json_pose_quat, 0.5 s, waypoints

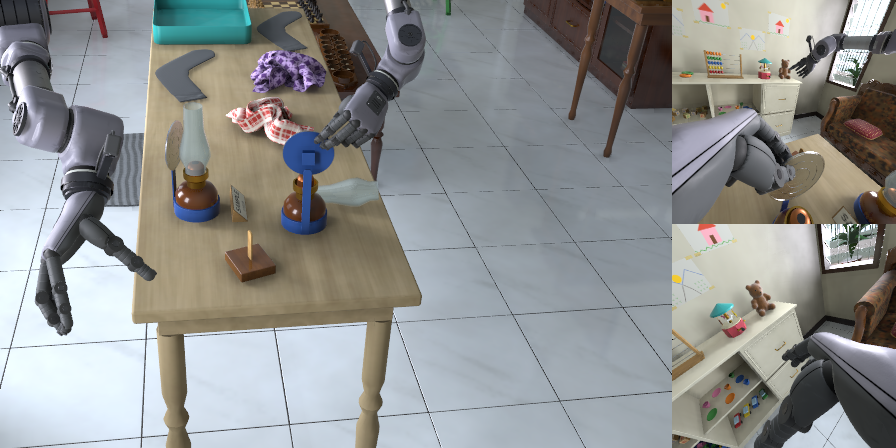R 521 -189 266, 70 36 -62, 32 -93 -17, 96, tips 15 -12 123, 26 105 124, 5 106 125, -16 106 122, -40 102 103. L 105 281 210, -25 -64 -73, -90 43 -7, 0, tips 15 -38 124, 21 -52 125, 5 -50 125, -12 -42 57, -28 -40 51. Base. Camera 1334 -275 889, -76 37 -54, 40 91 6
{"right": {"position": [0.521, -0.189, 0.266], "rotation": [0.148, -0.893, -0.112, -0.410], "gripper": 0.096, "thumb": [0.015, -0.012, 0.123], "index": [0.026, 0.105, 0.124], "middle": [0.005, 0.106, 0.125], "ring": [-0.016, 0.106, 0.122], "little": [-0.040, 0.102, 0.103]}, "left": {"position": [0.105, 0.281, 0.210], "rotation": [0.295, 0.482, -0.794, 0.225], "gripper": 0.000, "thumb": [0.015, -0.038, 0.124], "index": [0.021, -0.052, 0.125], "middle": [0.005, -0.050, 0.125], "ring": [-0.012, -0.042, 0.057], "little": [-0.028, -0.040, 0.051]}, "base": [0.000, 0.000, 0.000]}

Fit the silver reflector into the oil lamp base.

{"left": {"position": [0.112, 0.279, 0.204], "rotation": [0.279, 0.477, -0.789, 0.268], "thumb": [0.016, -0.044, 0.122], "index": [0.021, -0.049, 0.124], "middle": [0.005, -0.047, 0.123], "ring": [-0.011, -0.041, 0.057]}}
